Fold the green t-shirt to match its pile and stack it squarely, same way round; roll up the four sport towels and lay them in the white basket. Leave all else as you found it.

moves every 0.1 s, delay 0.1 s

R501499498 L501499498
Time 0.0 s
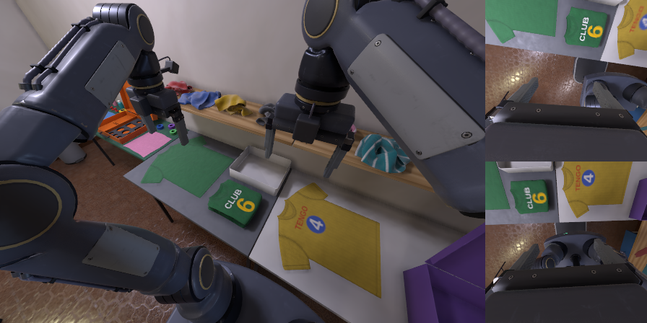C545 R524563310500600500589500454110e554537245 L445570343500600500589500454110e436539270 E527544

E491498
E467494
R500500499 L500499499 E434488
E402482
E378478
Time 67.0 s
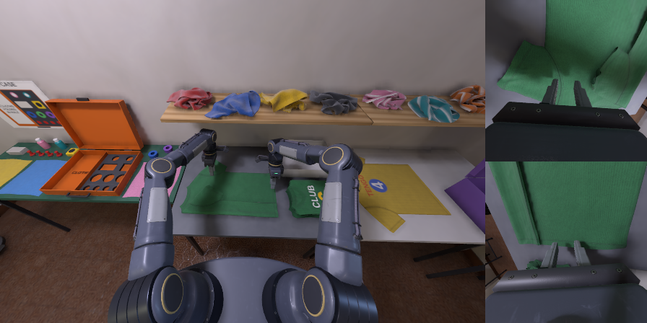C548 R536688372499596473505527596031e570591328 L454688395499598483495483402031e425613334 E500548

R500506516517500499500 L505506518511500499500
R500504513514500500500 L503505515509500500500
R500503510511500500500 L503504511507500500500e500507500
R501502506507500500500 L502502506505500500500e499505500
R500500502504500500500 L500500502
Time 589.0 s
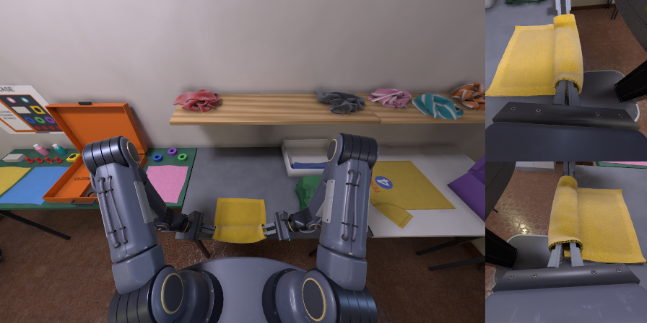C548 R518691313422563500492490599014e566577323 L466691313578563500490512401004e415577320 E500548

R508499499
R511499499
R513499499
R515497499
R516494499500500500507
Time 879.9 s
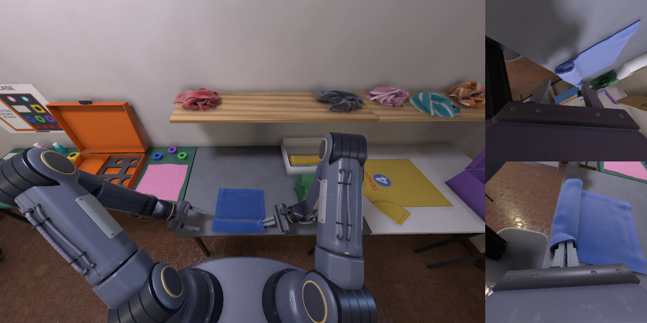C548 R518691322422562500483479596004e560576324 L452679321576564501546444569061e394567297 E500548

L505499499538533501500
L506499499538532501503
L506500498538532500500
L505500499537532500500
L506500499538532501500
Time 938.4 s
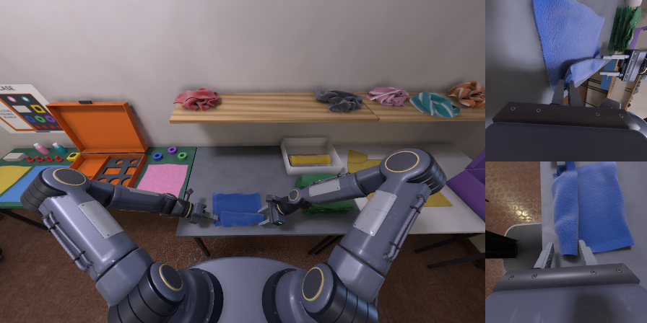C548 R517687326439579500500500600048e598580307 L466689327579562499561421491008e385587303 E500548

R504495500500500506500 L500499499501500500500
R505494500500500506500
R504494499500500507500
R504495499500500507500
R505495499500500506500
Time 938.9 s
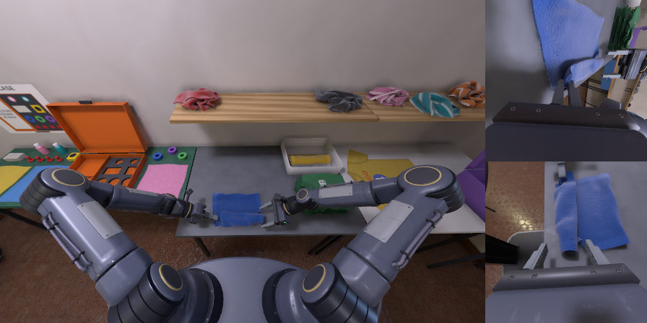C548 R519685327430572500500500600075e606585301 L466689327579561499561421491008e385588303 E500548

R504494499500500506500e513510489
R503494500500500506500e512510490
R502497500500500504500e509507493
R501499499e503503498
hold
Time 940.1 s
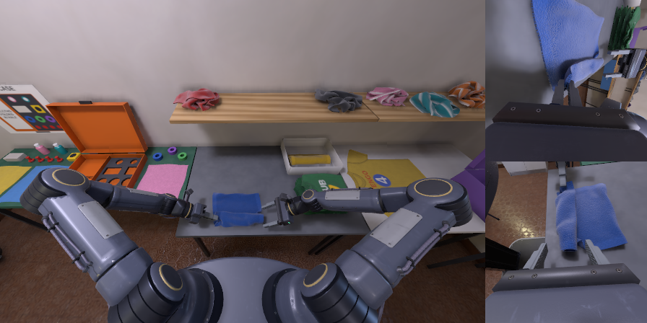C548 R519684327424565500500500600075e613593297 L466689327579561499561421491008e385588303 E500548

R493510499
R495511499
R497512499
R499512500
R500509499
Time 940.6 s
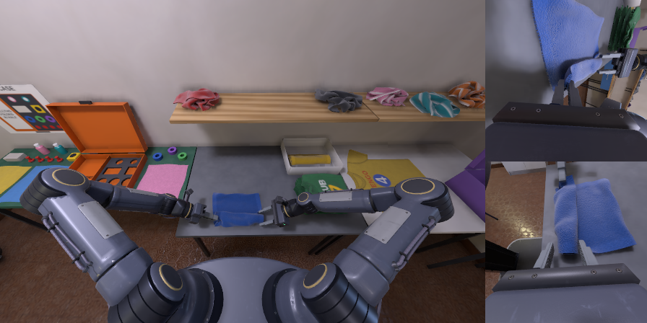C548 R517690327424565500500500600049e612599301 L466689327579561499561421491008e385588303 E500548

R501507499
hold
hold
hold
R500499498500500500487
R500500497500500499475
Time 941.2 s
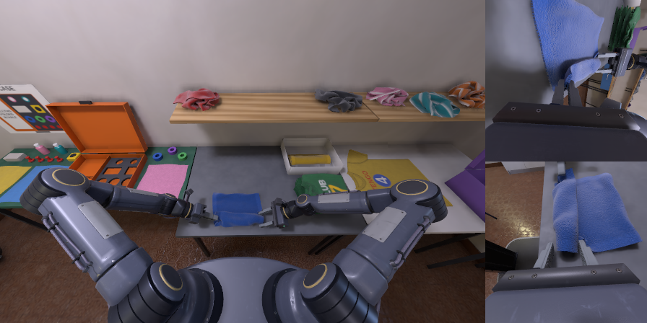C548 R517693327424565500500500600049e612600302 L466689327579561499561421491008e385588303 E500548

R500500497
R500499497500500500462
hold
hold
R500500499500500500493
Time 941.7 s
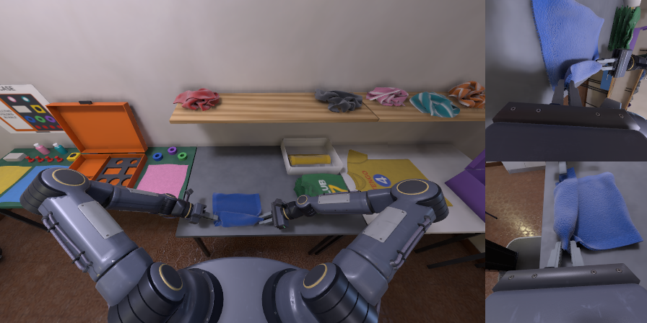C548 R517693326425566500500500600013e612600302 L466689327579561499561421491008e385588303 E500548

R500500499500500500493
R500500499500500500495
R500499499500500500495
R500499499500500500495
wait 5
L494498499500500500510
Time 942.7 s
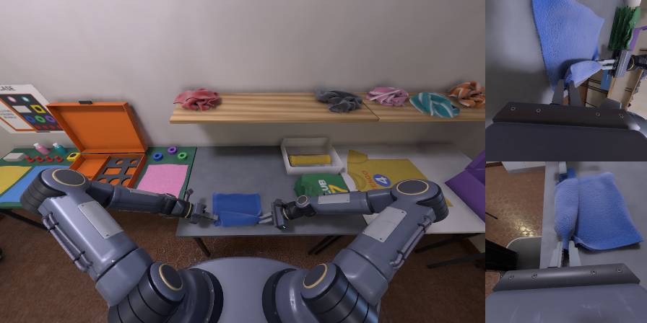C548 R517693326425566500500500600009e612600302 L466689327579561499561421491008e385588303 E500548

L488496499
L485495499
L485495499500500501513
L483494500
L485493499500500500507
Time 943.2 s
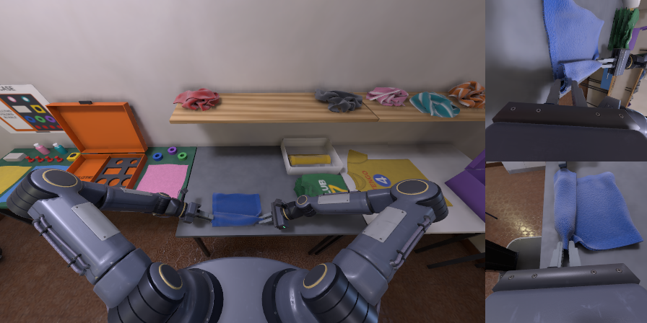C548 R517693326425566500500500600009e612600302 L458687327579562499561422491021e384584299 E500548

L486492499
L488492499
L493494499
hold
hold
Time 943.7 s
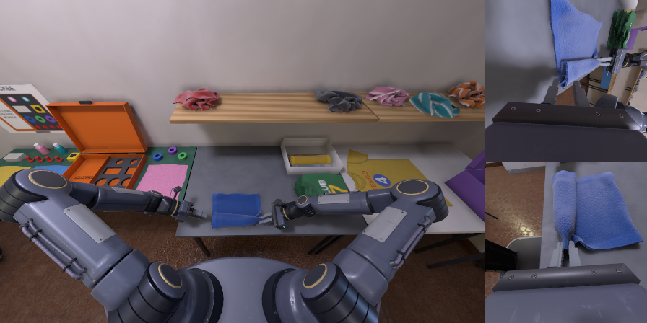C548 R517693326425566500500500600009e612600302 L453684327579562499561421491028e383580296 E500548

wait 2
L501497499506504501504
L502495499512509501513
L503494499518515501500
L503494499523519502515
L504494499525520502500
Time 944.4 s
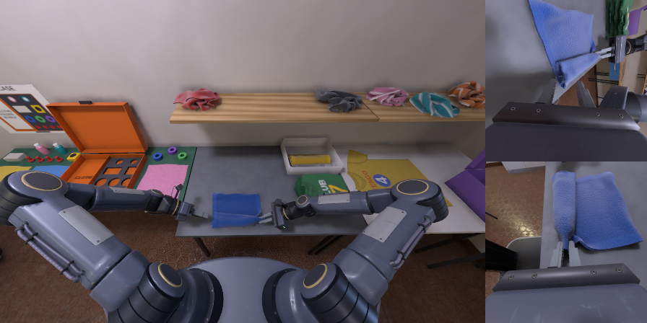C548 R517693326425566500500500600009e612600302 L454682327577563499558429459049e382580293 E500548

L506495498525520502508
L506497498525521502500
L506498499525521502508
L507499499525520501500
L508501499525521500508
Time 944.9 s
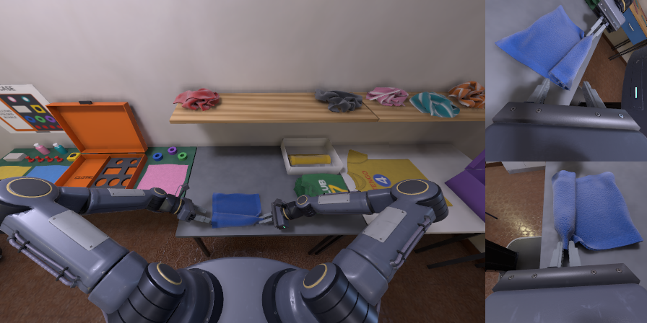C548 R517693326425566500500500600009e612600302 L457680327575566500537458417065e380581291 E500548

L509502499525521500500
L509503500523520500504
L508503499519517500500
L506503499514512500500
L503501499507506500500
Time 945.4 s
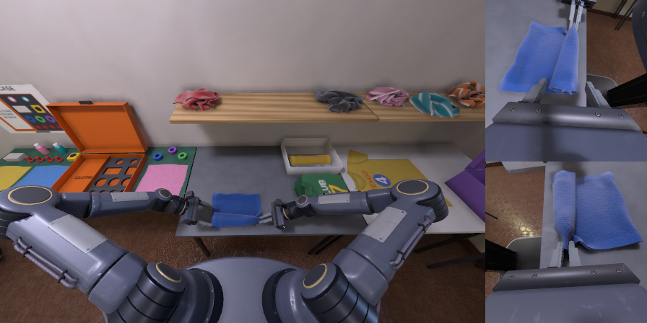C548 R517693326425566500500500600009e612600302 L462682327576566500502498400077e376589290 E500548

hold
hold
L501502500500499500497
L502505502
L504508502
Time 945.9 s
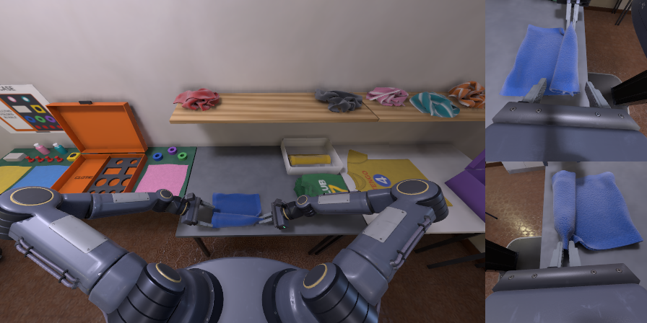C548 R517693326425566500500500600009e612600302 L463683328576566500500500400077e376590291 E500548

L505510502
L505511501500500500493
L504511500
L503512499
L501511499
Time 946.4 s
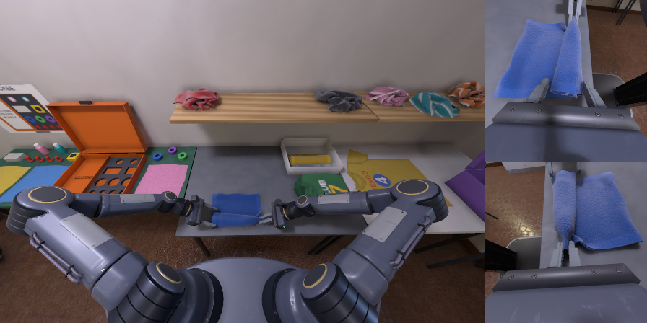C548 R517693326425566500500500600009e612600302 L465690328576565500500500400067e376596295 E500548

L500509500
L500507500
hold
hold
hold
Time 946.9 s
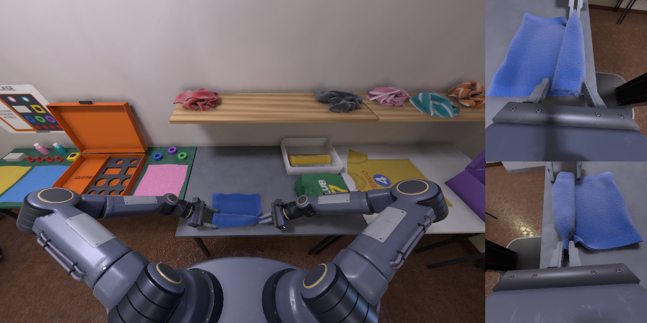C548 R517693326425566500500500600009e612600302 L465693328576565500500500400067e375599296 E500548

L500500496500500500487
L500500494500500501473
L500499494
L500499496500500500490
L500500497500500500490
L500500497500500500490
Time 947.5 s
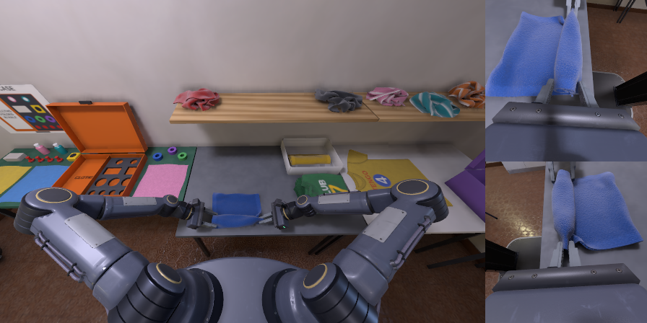C548 R517693326425566500500500600009e612600302 L465693326575566500500500400041e375598295 E500548

L500499497500500500490
L500499498501500500490
L501500499501500500490
L500500499500500500490
L500500499500500500490
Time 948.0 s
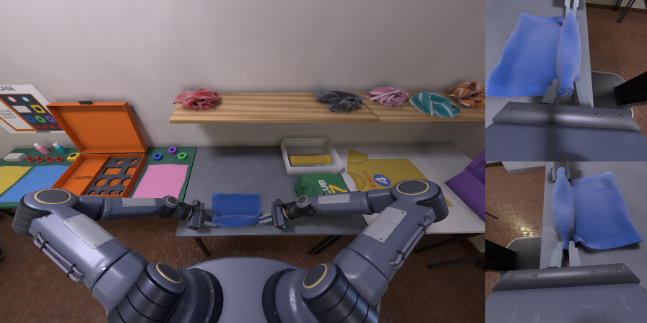C548 R517693326425566500500500600009e612600302 L465693326575566501500500400033e375599295 E500548

L500499499500500500490
L500499499500500500490
L500500499500500500490
L500500499500500500490
L500500499500500500490
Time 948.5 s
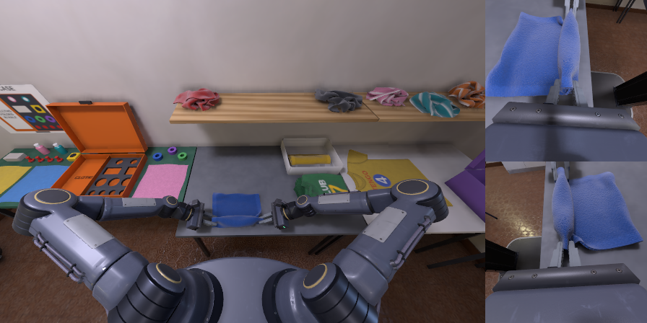C548 R517693326425566500500500600009e612600302 L465693326575566500500500400029e375599295 E500548

L500499499500500500490
L500499500500500500491
L500500500500500500492
L500500499500500500491
L500499499500500500490
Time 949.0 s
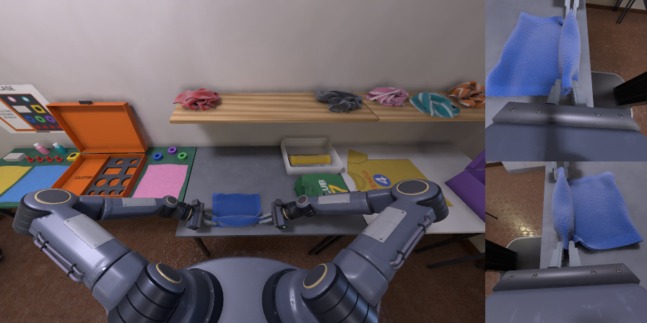C548 R517693326425566500500500600009e612600302 L465693326575566500500500400018e375599295 E500548

L500499499500500500493
L500500499501500500493
L500500499501500500493
L500500499500500501494
L500500500500500501494
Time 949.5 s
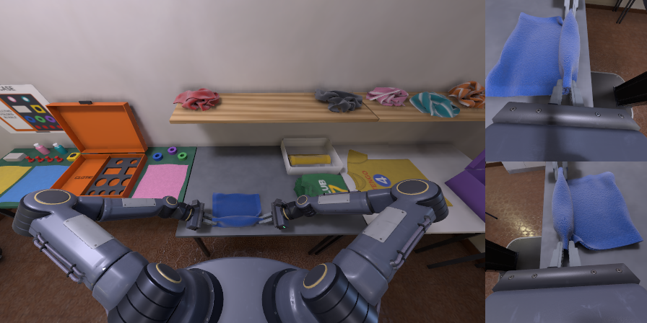C548 R517693326425566500500500600009e612600302 L465693326575566500500500400013e375599295 E500548

L500500500500500500494
hold
hold
hold
hold
R500490500501499502500 L500490500500500498500
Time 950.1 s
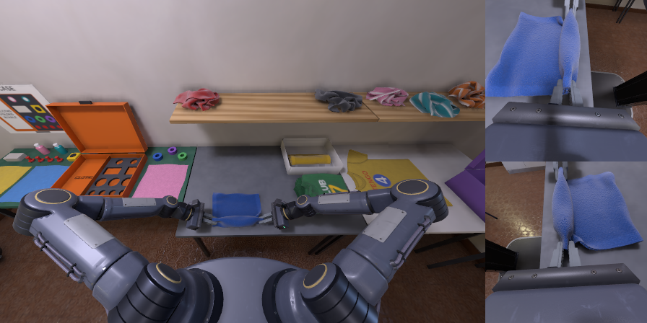C548 R517693326425566500500500600009e612600302 L465693326575566500500500400012e375599295 E500548

R500479500501499505500 L500479501500500495500
R500466502500500509500 L501467503500500491500
R499458504500500514500 L501459505500500487500e490498478
R499455506500500516500 L501454507500500484500e490502478
R499455508500500517500 L501453508500500483500e490506480
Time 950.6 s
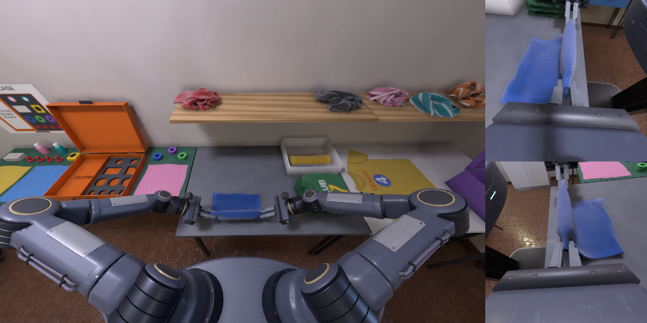C548 R517675328414551500500500600009e619599291 L465675328586551500500500400011e371596285 E500548

R499453509500499517500 L501453509500500482500e491508483
R499453510500499517500e509509486 L500453510501500483500
R499453510500500517500 L500453510500500483500
R499454510500500516500 L500454510500500484500
R500462509500500513500 L500462509500500487500
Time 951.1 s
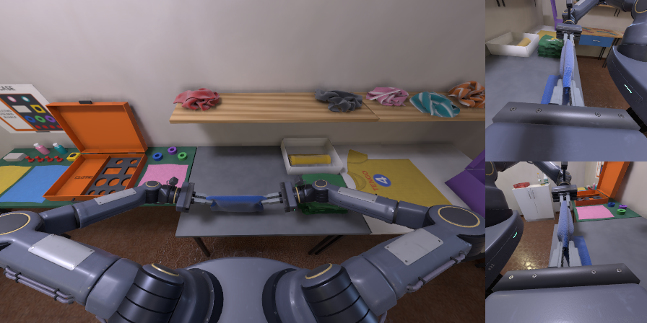C548 R516650334403523500500500600009e623604283 L466650334597523500500500400011e367599278 E500548

R500473507500500510500 L499473507500500490500
R501486504500500506500 L499485504500500494500
R501495501
hold
hold
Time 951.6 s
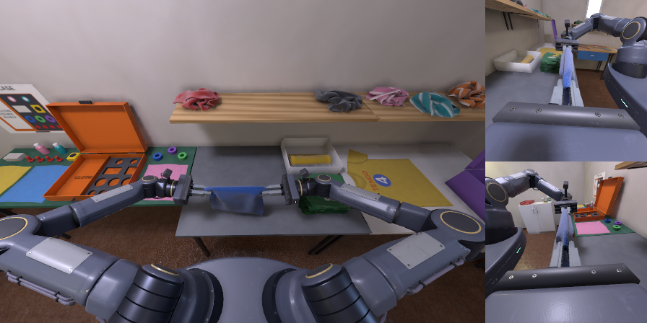C548 R516642336401514500500500600009e624606283 L466643336599515500500500400011e367601278 E500548

hold
hold
hold
hold
hold
hold
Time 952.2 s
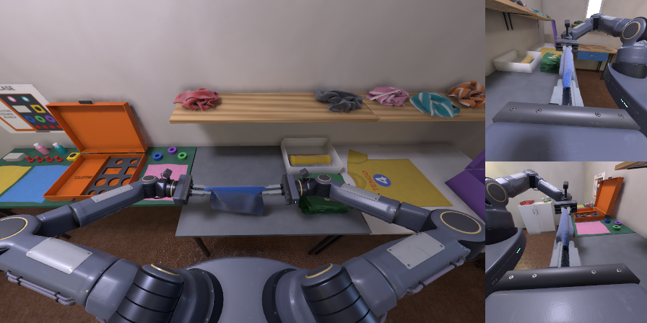C548 R516642336401514500500500600009e624606283 L466643336599514500500500400011e367601278 E500548

hold
R501501500494501500500 L499501500494499499500
R501501501486502500500 L499501501486498499500
R502501502478503501500 L499501503478497499500
R502501503472504501500 L499501504471496499500
R501502505469505500500 L499501504469496499500
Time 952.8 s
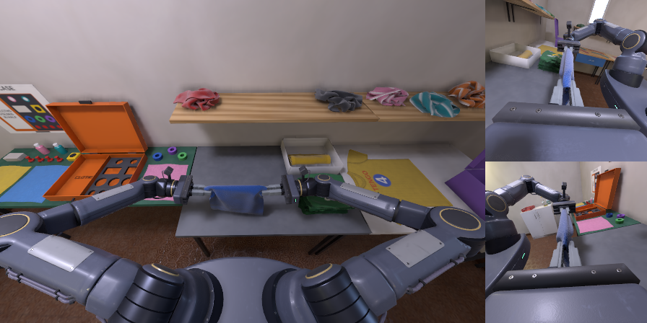C548 R516643336401513500502518598009e623604284 L466643337599513500502481402011e368599280 E500548

R501502505468505500500 L498501504468495499500
R501501504467505501500 L498501504468495499500
R501501503468504501500 L499501504469496499500
R502502504467504500500 L499501504468496499500
R502502504468504500500 L498501503468496499500
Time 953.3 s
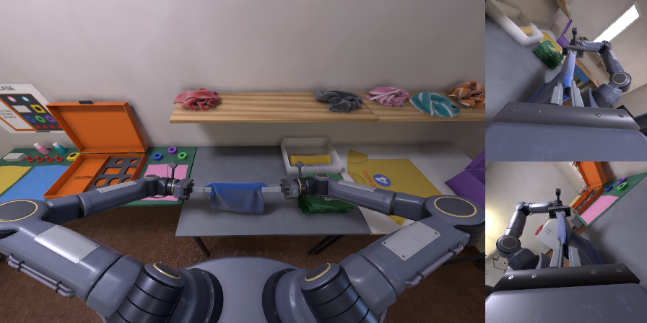C548 R516643339401512500508569572009e619597288 L466643339599512500508431428011e372592285 E500548

R501501503468504500500 L498502503467496499500
R501502503468504500500 L498502504467496500500
R502502504468505500500 L499502503469496500500
R502502503467505500500 L499502503468496499500
R502502503467504500500 L498502503468496499500
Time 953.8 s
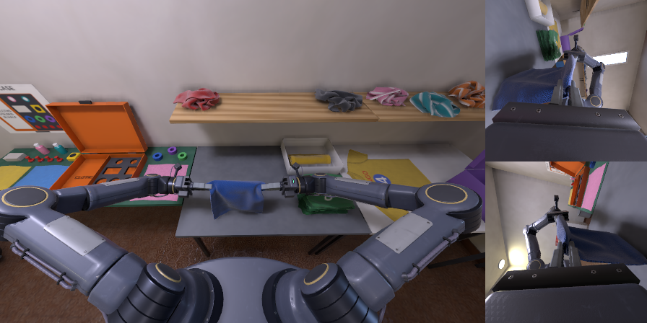C548 R516644341401510500510597521009e615591293 L465644341599511500510403479011e376587290 E500548

R501502503468504500500 L498501503467497500500
R501502503468504500500 L498501502467497500500
R502502503467504500500 L498502502468496499500
R502502502468503500500 L498502503468496499500
R502502502468503500500 L498502502467497500500
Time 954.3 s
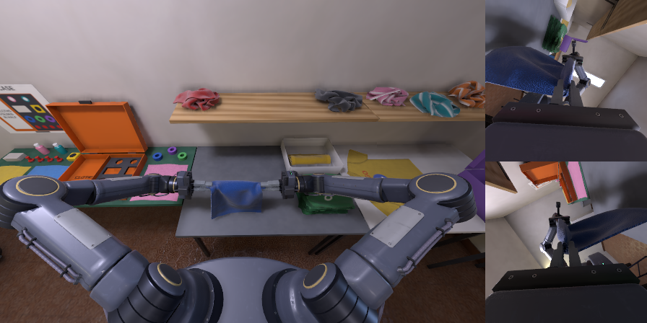C548 R515644343400509500508590457009e609586298 L465644343600508500508410543010e381583295 E500548

R503502502467504500500 L498502502467497500500
R503502502467504499500 L498501502468497500500
R502502502468503499500 L497501502468497500500
R502502502468503500500 L497502502468497500500
R502501502468503500500 L498502501468497500500
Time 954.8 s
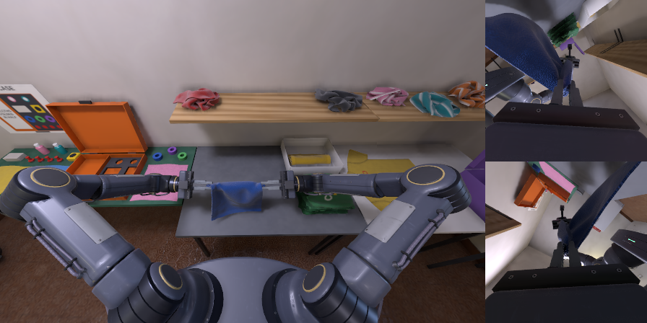C548 R515645344400508500504555417009e606583300 L465645344600507500504445583010e385581298 E500548

R503501502468502499500 L498501501468497500500
R502501501467502499500 L498501501467497500500
R502502501468503499500 L498501502469498500500
R502502501474502500500 L498501501474498500500
R502501500481501500500 L498500500481498500500
